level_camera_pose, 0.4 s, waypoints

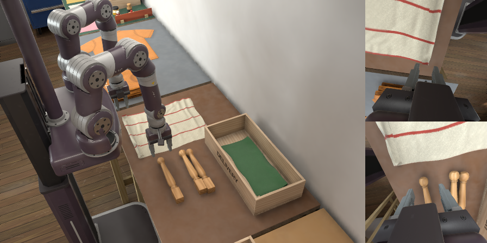R -154 1039 999, 0 100 1, 93 0 37, 64. L -359 1037 1306, 0 100 0, -93 0 -37, 35. Base. Camera 1923, -4 66 75, 100 6 0
R461760500500600501593500537064 L410759576500600500407500463035 B500500500

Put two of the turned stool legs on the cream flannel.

R482761489500600500593500537074
